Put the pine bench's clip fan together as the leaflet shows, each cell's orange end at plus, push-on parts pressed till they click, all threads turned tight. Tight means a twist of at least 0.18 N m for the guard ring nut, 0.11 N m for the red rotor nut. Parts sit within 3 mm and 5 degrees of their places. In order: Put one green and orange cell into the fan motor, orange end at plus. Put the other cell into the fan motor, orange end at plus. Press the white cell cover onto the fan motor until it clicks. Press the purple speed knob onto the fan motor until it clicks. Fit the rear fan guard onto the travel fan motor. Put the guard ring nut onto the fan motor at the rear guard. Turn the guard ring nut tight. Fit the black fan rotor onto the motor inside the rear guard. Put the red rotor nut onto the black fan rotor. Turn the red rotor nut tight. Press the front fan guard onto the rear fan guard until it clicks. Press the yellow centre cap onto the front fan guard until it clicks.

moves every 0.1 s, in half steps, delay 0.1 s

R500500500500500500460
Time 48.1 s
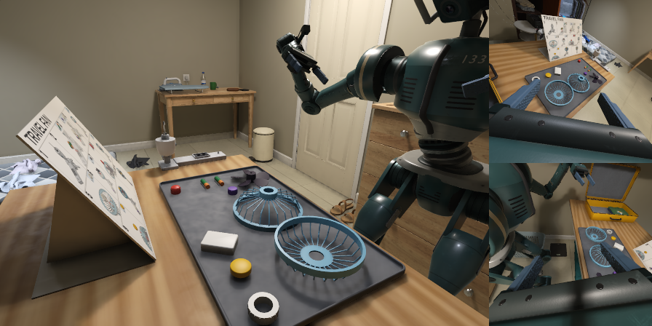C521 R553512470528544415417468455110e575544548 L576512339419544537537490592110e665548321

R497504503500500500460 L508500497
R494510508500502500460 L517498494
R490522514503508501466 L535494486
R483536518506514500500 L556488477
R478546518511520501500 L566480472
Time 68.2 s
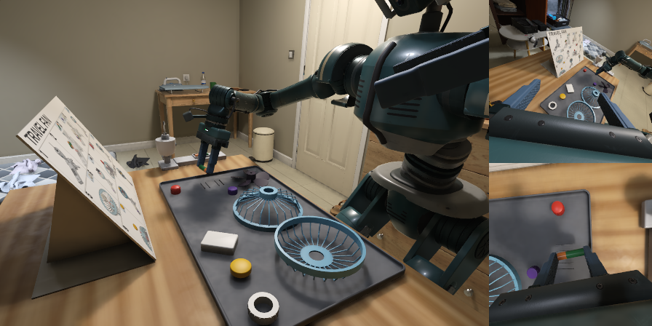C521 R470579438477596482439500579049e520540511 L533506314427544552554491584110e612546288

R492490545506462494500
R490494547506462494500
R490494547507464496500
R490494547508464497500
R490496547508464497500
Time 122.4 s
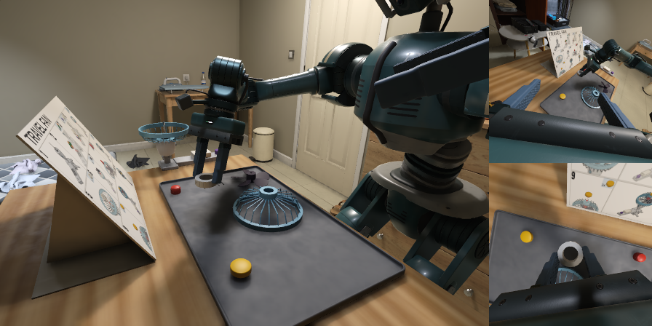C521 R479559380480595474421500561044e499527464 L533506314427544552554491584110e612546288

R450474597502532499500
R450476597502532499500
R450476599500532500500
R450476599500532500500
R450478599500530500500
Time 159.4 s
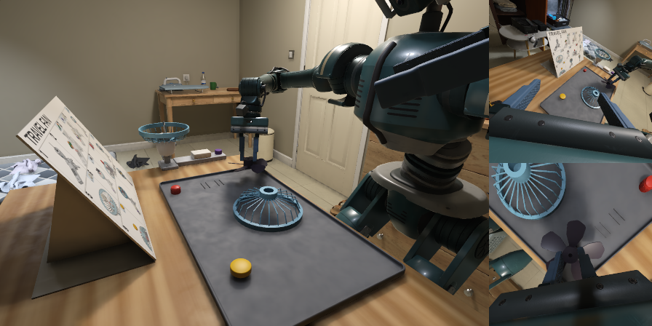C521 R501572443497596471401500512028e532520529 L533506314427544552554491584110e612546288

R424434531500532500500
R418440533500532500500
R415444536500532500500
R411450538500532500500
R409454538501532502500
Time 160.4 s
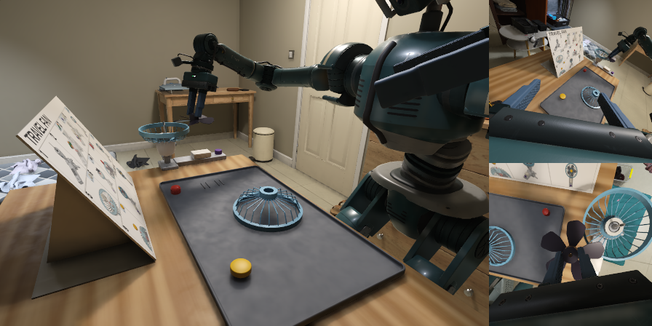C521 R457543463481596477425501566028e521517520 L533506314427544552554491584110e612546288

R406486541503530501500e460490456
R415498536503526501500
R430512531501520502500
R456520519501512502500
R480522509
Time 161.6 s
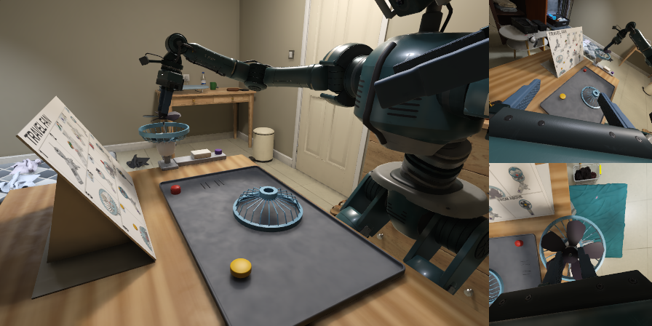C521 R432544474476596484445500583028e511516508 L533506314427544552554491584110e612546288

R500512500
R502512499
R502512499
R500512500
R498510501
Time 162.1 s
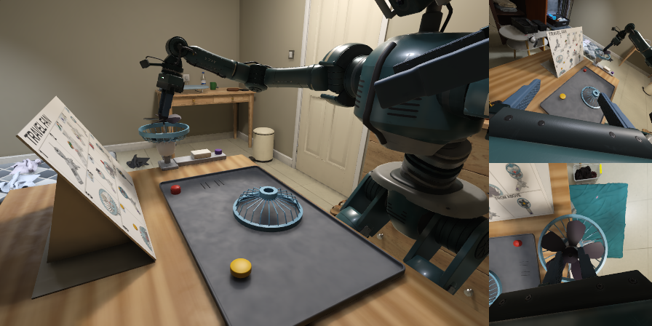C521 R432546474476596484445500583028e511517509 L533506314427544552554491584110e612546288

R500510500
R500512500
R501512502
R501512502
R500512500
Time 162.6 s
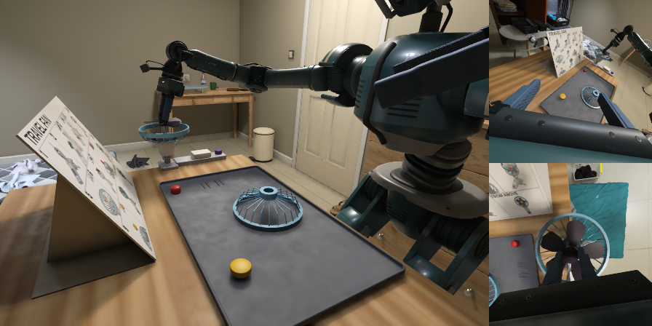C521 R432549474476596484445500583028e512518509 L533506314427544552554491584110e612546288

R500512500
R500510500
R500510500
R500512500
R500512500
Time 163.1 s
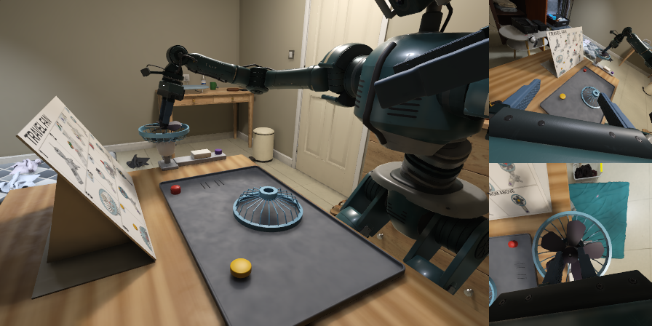C521 R432552474476596484445500583028e512519510 L533506314427544552554491584110e612546288

R500512500
R500510500
R500508500
R500506500
R500506500
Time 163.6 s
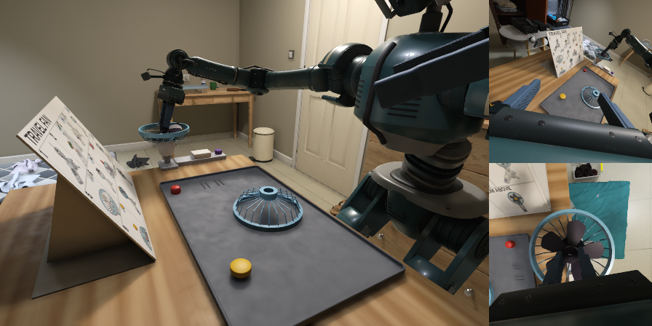C521 R432555474476596484445500583028e513520510 L533506314427544552554491584110e612546288

hold
hold
R500502500502500499512
R500500500
R500500500500500500500
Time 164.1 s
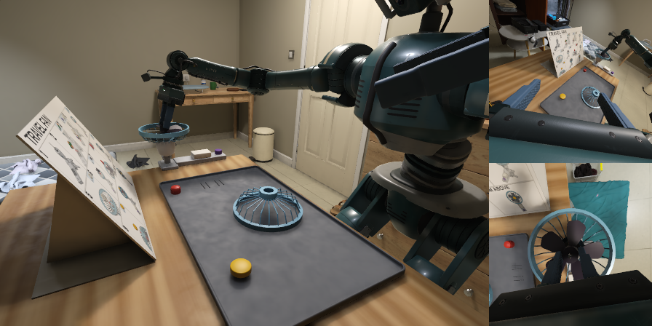C521 R432556474476596484445500583035e513520510 L533506314427544552554491584110e612546288

hold
hold
hold
R502488499
R504476501500500500503
R508454499
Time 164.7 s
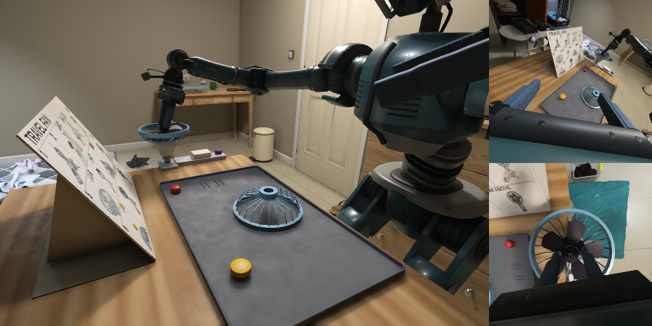C521 R432554474476596484445500583040e513520510 L533506314427544552554491584110e612546288

R512440492501502497500
R523446463504504492500
R532468431507506489500
R536498410507506489500
R534522406507506489500
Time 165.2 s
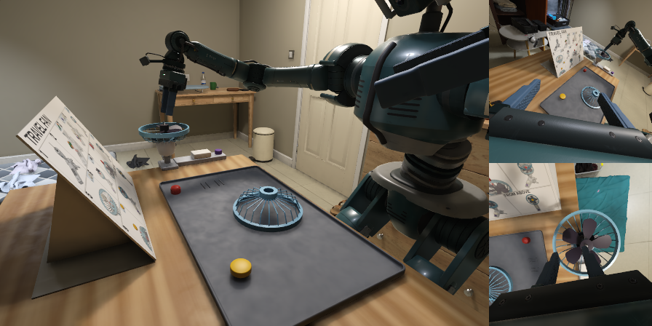C521 R438543464480597488448500585043e510516507 L533506314427544552554491584110e612546288

R531538410506506487500
R529546410506506487500
R530550412506506487500
R529554415506506487500
R526558418506508487500
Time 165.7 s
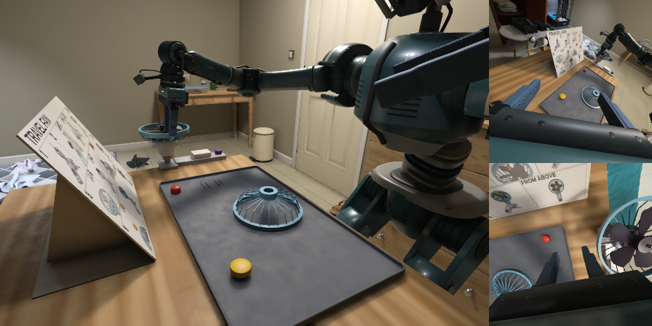C521 R446554440491599495452500588043e504520494 L533506314427544552554491584110e612546288

R524562420507506489500
R522560432505506490500
R518552446502504493500
R510540465501502496500
R505528484
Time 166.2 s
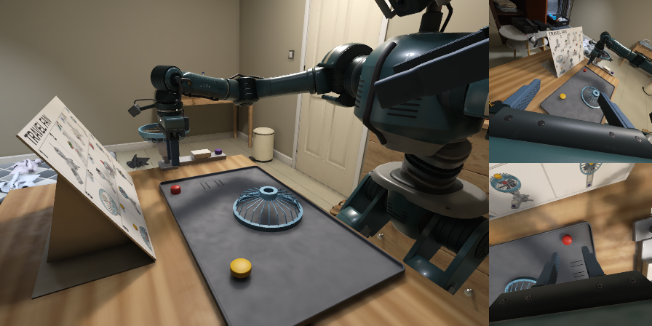C521 R452569422500600500457500590043e500526479 L533506314427544552554491584110e612546288

R501512496
hold
R499500498
hold
hold
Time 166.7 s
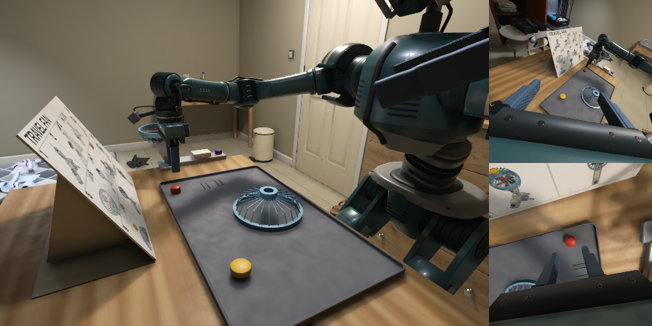C521 R452572421500600500457500590043e500527477 L533506314427544552554491584110e612546288

hold
R500510500
R500522500
R500542500
R500554500
R500554500
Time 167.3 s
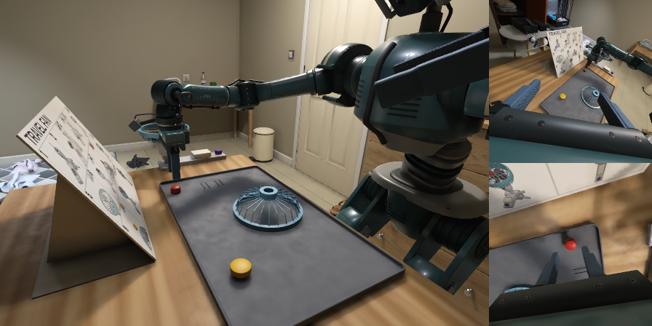C521 R452578421500600500457500590043e500529477 L533506314427544552554491584110e612546288

R500546500
R500534500
R500524500
R498512501
hold
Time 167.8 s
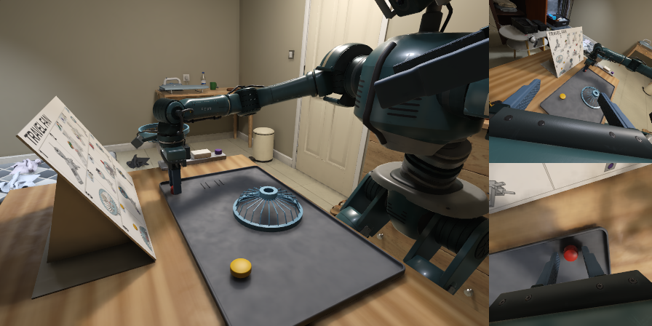C521 R452588421500600500457500590043e502534477 L533506314427544552554491584110e612546288

hold
R500500500500500500480
hold
hold
hold
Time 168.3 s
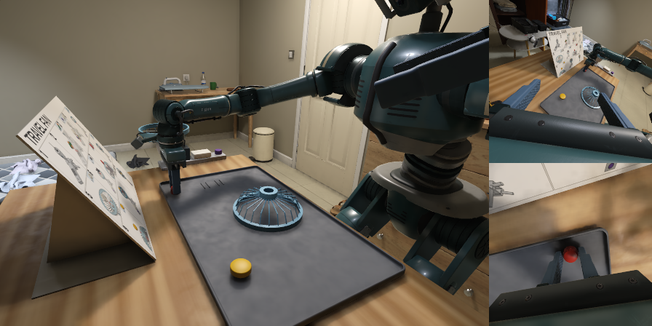C521 R452588421500600500457500590027e502534477 L533506314427544552554491584110e612546288

hold
hold
R500500500500500500495
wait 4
R500488500
R501474502
R498450507500494500500
R494430515500488500500
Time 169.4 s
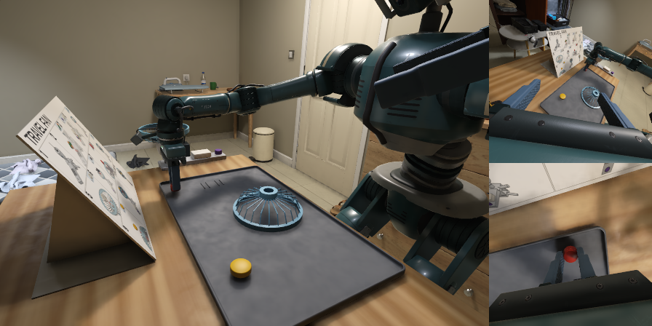C521 R452584421500600500457500590026e501533477 L533506314427544552554491584110e612546288

R489414531500478500500
R482412548500470500500
R476416563500466500500
R473422572502466499500
R471428579502466499500
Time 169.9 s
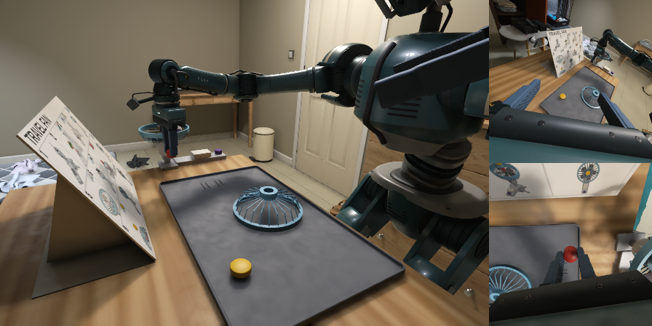C521 R447562433500600500436500577026e500523483 L533506314427544552554491584110e612546288

R468436582500466500500
R468444587500466500500
R465448592500464500500
R466456594500464500500
R464466596500466500500
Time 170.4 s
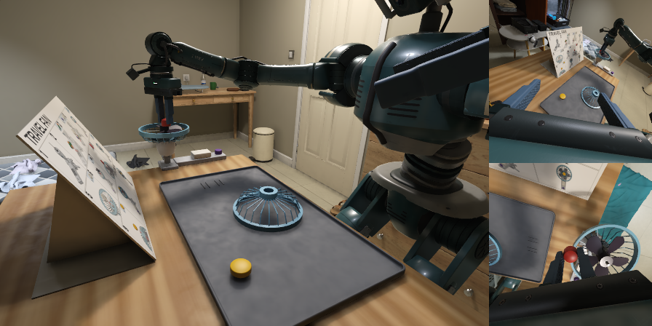C521 R439546456500600499415501553026e502513490 L533506314427544552554491584110e612546288

R468486587502470499500
R473504572502476499500
R483518545503486501500
R492522521501494502500
R497516505
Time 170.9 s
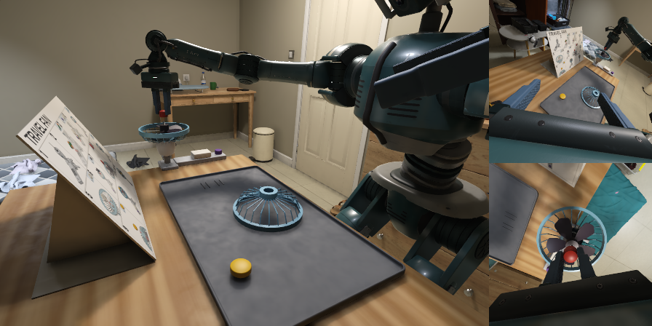C521 R432545474500600500406500534026e502509492 L533506314427544552554491584110e612546288

hold
R499500498
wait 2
R499504498
R499508498
R500512500
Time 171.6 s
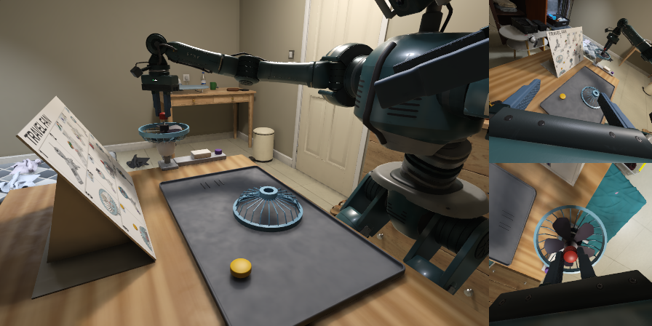C521 R432547474500600500406500534026e502510493 L533506314427544552554491584110e612546288

R500512500
R500510500
R500506500
R501504502
hold
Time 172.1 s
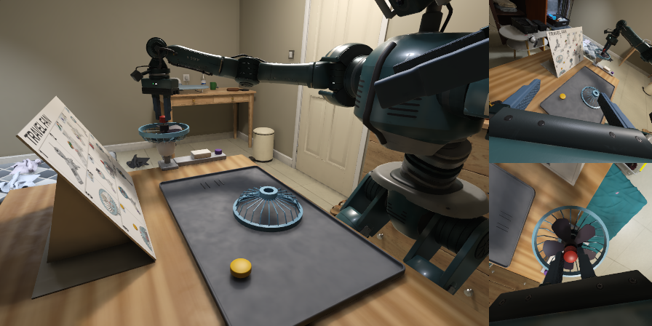C521 R432550474500600500406500534026e503511493 L533506314427544552554491584110e612546288

R500500500
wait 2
R500502500
R500506500
R500506500
R500506500500506500500
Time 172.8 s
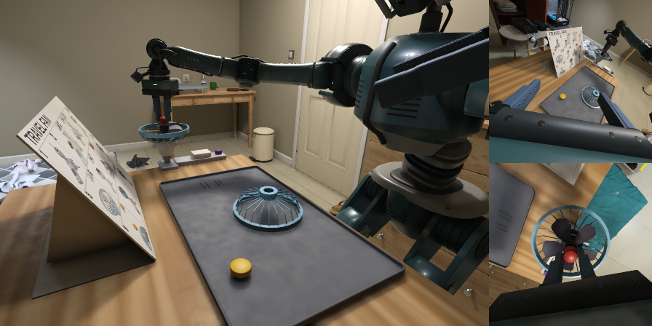C521 R432551474500600500406500534026e503511493 L533506314427544552554491584110e612546288

R500504500500542500500
R501504502500580500500
R501504502500600500500
R501504502500604500500
R501504502500604500500
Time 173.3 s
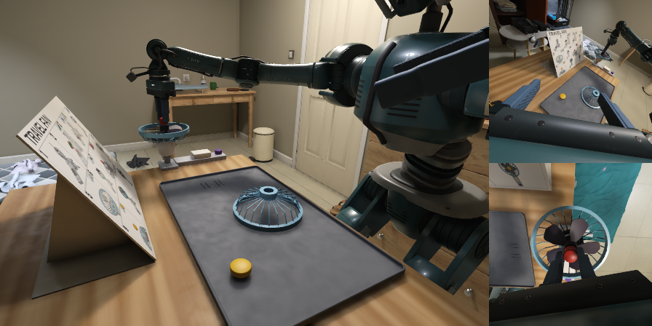C521 R432551474500600500439500580026e503512493 L533506314427544552554491584110e612546288

R501504502499604498500
R501504502499604498500
R500504500502604499500
R500504500502604499500
R500504500500604500500
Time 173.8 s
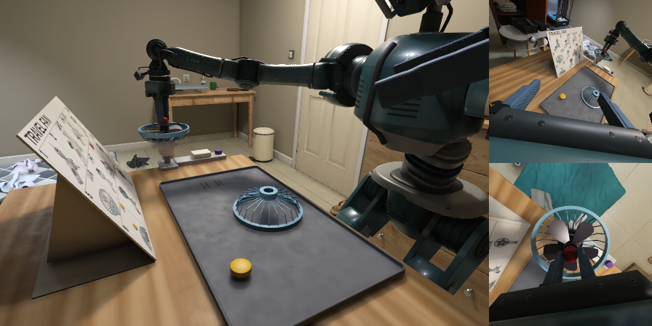C521 R432551474500600500529500596026e503513493 L533506314427544552554491584110e612546288

R500504500500604500500
R500504500499602498500
R500504500500604500500
R500504500500604500500
R500504500500604500500
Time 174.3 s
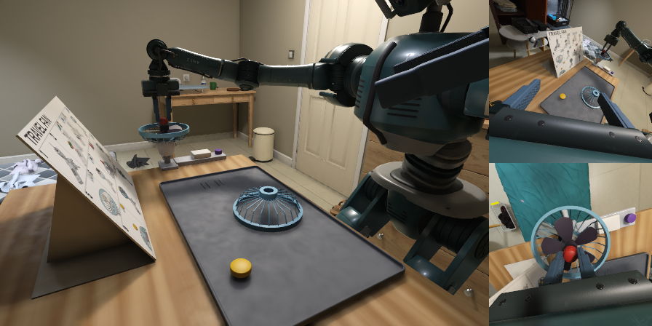C521 R432551474500600500595500533026e502514493 L533506314427544552554491584110e612546288

R500504500500604500500
R500504500500604500500
R500504500500604500500
R500504500500604500500
R500504500500596500500
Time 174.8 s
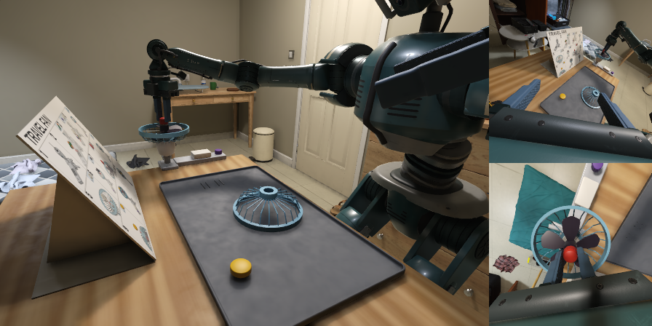C521 R432551474500600500582500442026e502515492 L533506314427544552554491584110e612546288

R500504500500562500500
hold
hold
hold
R498502501500456500510
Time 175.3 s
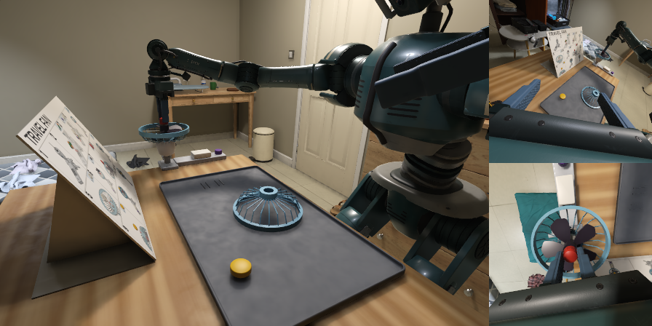C521 R432551474500600500556500417026e502516492 L533506314427544552554491584110e612546288

R498502501500410500509
R500502500500390500500
R500500500500388500500
R500498500500388500500
R499500498500388500500
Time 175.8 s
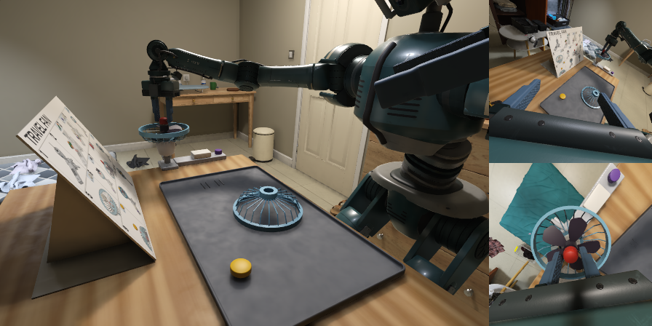C521 R432551475500600500599500485035e503515493 L533506314427544552554491584110e612546288

R500500500500390500500
R500500500500390500500
R500500500500388500500
R500500500500388500500
R500500500500388500500
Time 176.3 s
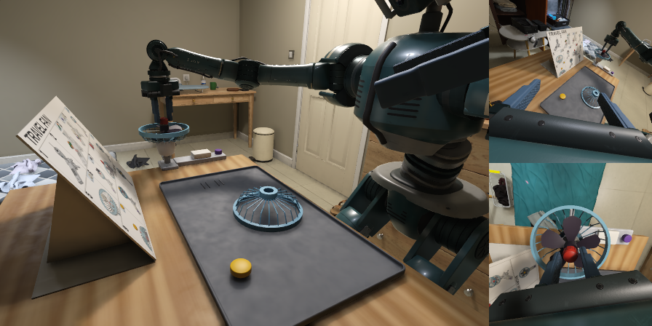C521 R432551474500600500564500577035e503513493 L533506314427544552554491584110e612546288

R500498500500390500500
R500500500500390500500
R500500500500388500500
R500500500500388500500
R500500500500388500500
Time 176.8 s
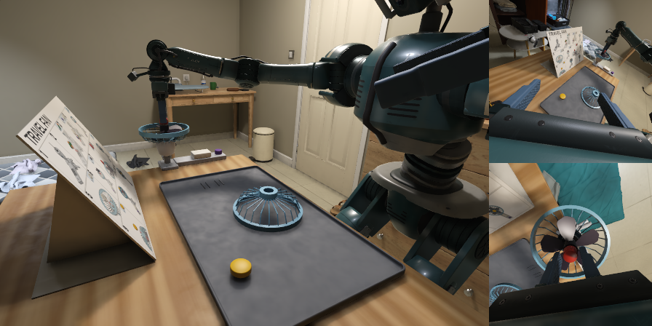C521 R432551474500600500467500595035e503512493 L533506314427544552554491584110e612546288

R500500500500388500500
R500498500499390498500
R500498500499390498500
R500500500498390501500
R500500500498388501500
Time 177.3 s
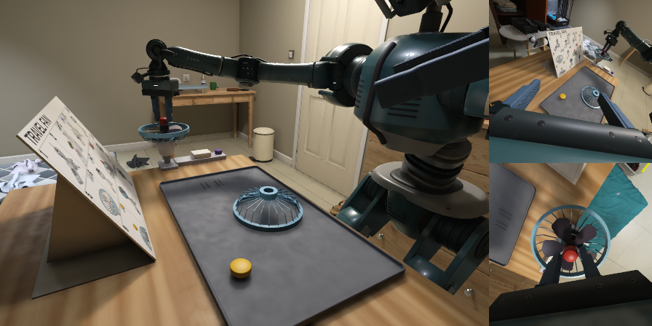C521 R432551474501600500402501521035e503511493 L533506314427544552554491584110e612546288

R500500500500388500500
R499500498500390500500
R500500500500390500500
R501500502500388500500
R500500500500388500500
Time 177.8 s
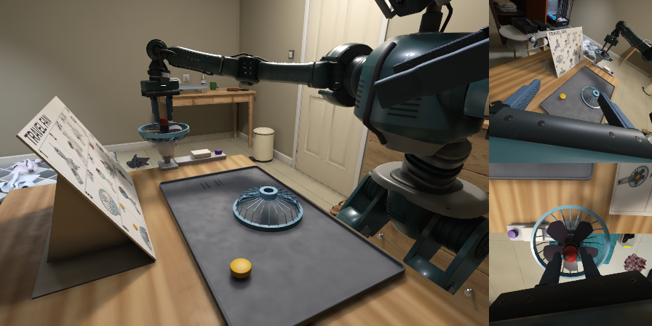C521 R432551474500600500431500428035e503510494 L533506314427544552554491584110e612546288

R500500500500390500500
R500500500500404500488
R500500500500480500500
R500500500500562500500
R500500500500604500500
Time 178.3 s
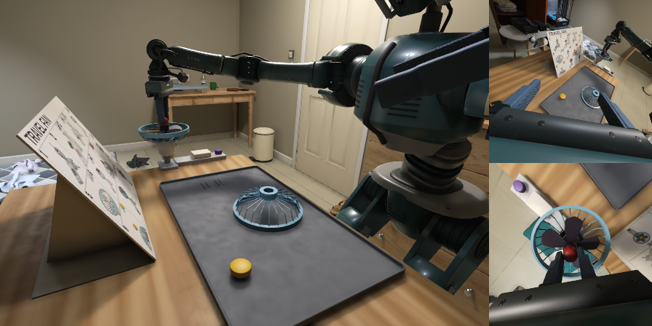C521 R432551474500600500482500402026e503510494 L533506314427544552554491584110e612546288

R500500500500612500500
R500500500500612500495
R500500500500612500500
R500500500500612500500
R500500500500612500500
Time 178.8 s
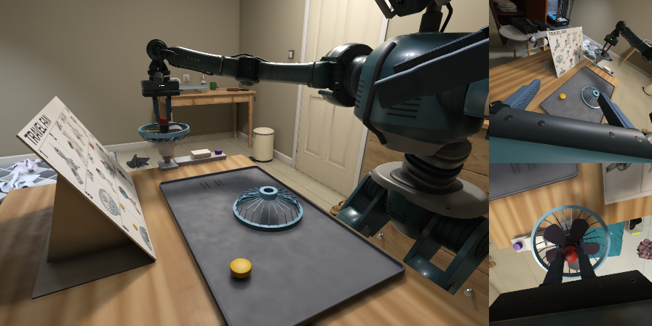C521 R432551474500600500407500464026e503510494 L533506314427544552554491584110e612546288

R500500500500612500500e498510494 Le500498500
R500500500500612500500
R500500500500612500500
R500500500500612500500
R500500500500612500500
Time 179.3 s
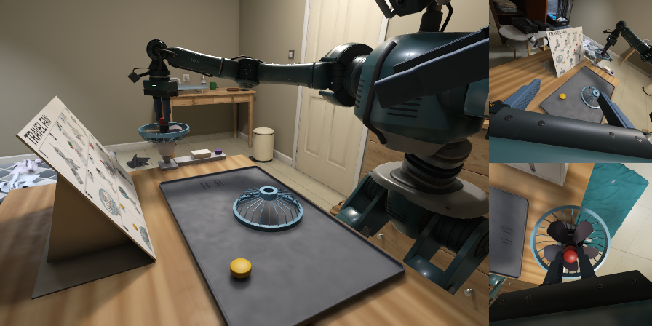C521 R432551474500600500421500562026e503512493 L533506314427544552554491584110e612546288

R500500500500610500500
R500500500500612500500
R500500500500612500500
R500500500500612500500
R500500500500612500500
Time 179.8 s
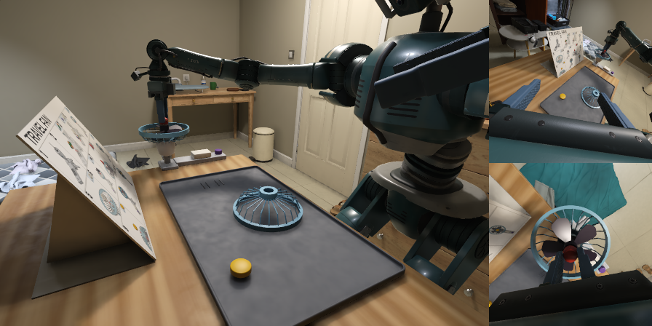C521 R432551474500600500512500599026e503513493 L533506314427544552554491584110e612546288

R500500500500612500500
R500500500500610500500
R500500500500610500500
R500500500500612500500
R500498500500612500500
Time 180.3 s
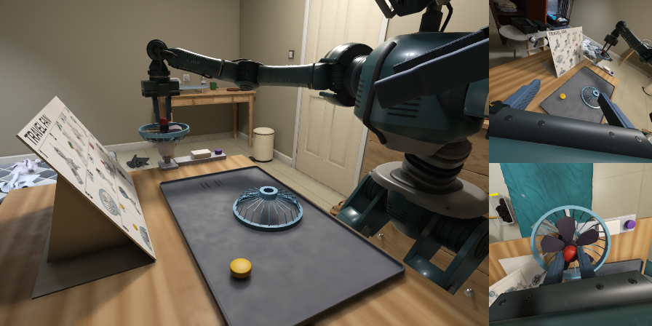C521 R432551474500600500591500541026e503514493 L533506314427544552554491584110e612546288

R500498500500612500500
R500498500500612500500
R500498500500612500500
R500498500500612500500
R500498500500604500500
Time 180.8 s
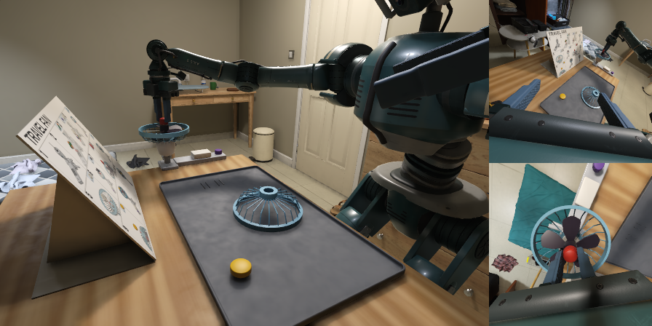C521 R432551474500600500582500443026e502515492 L533506314427544552554491584110e612546288

R500498500500566500500
R500498500500526500500
hold
hold
R500498500500454500510
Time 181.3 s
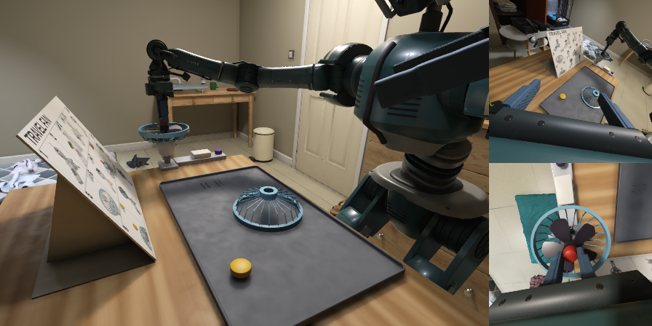C521 R432551474500600500553500415026e502516492 L533506314427544552554491584110e612546288

R500498500499408498509
R500500500499388498500
R500502500500388500500
R500500500500388500500
R500500500500388500500
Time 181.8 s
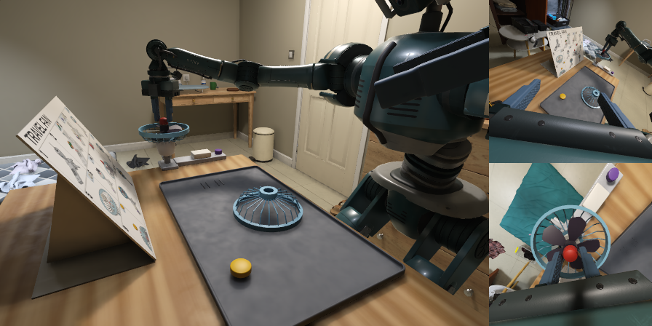C521 R432551474500600500599500484035e502515492 L533506314427544552554491584110e612546288

R500500500500388500500
R501500502500388500500
R500500500500388500500
R500500500500388500500
R500500500500390500500
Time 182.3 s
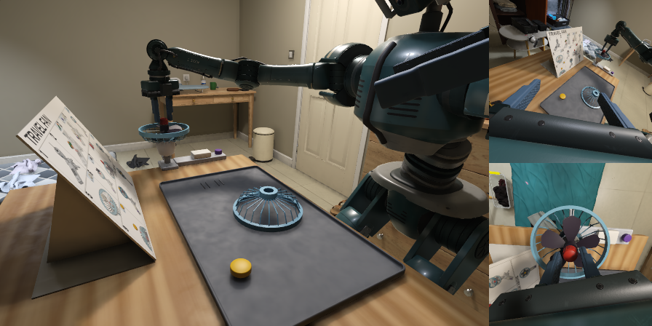C521 R432551474500600500565500576035e503513493 L533506314427544552554491584110e612546288

R500500500500388500500
R499500498499388498500
R500500500499388498500
R500500500498388501500
R501500502498388501500
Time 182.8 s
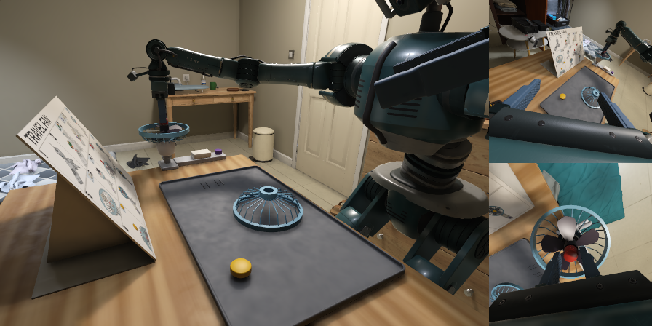C521 R432551474501600500468500595035e502512493 L533506314427544552554491584110e612546288

R500500500500388500500
R500500500500388500500
R500500500500390500500
R500500500500390500500
R500500500500388500500
